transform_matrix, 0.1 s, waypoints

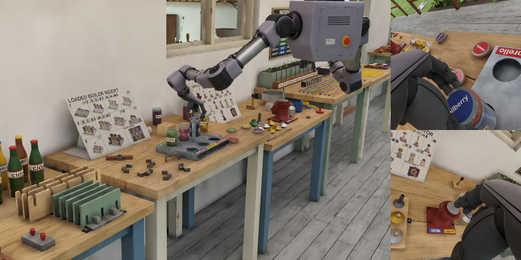R 496 -329 317, 6 0 -100, 100 0 6, 96, tips 15 -12 123, 26 105 124, 5 106 125, -16 106 122, -40 102 103. L 358 466 121, -2 3 -100, -1 100 3, 55, tips 17 -10 125, 24 -80 126, 5 -80 125, -12 -43 55, -28 -40 51. Base. Camera -1675 1444 709, 87 -42 -28, -43 -90 2
right matrix: 0.000 0.998 0.063 0.496 1.000 0.000 0.002 -0.329 0.002 0.063 -0.998 0.317; gripper: 0.096; thumb: 0.015 -0.012 0.123; index: 0.026 0.105 0.124; middle: 0.005 0.106 0.125; ring: -0.016 0.106 0.122; little: -0.040 0.102 0.103
left matrix: -1.000 -0.008 -0.021 0.358 -0.008 1.000 0.026 0.466 0.021 0.026 -0.999 0.121; gripper: 0.055; thumb: 0.017 -0.010 0.125; index: 0.024 -0.080 0.126; middle: 0.005 -0.080 0.125; ring: -0.012 -0.043 0.055; little: -0.028 -0.040 0.051
base: 0.000 0.000 0.000

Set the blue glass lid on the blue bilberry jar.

right matrix: 0.000 0.998 0.063 0.496 1.000 0.000 0.002 -0.330 0.002 0.063 -0.998 0.317
left matrix: -1.000 -0.008 -0.021 0.362 -0.008 1.000 0.026 0.461 0.021 0.026 -0.999 0.148; gripper: 0.072; thumb: 0.015 -0.003 0.124; index: 0.025 -0.092 0.126; middle: 0.005 -0.091 0.125; ring: -0.012 -0.040 0.062; little: -0.028 -0.039 0.055
base: 0.000 0.001 -0.001
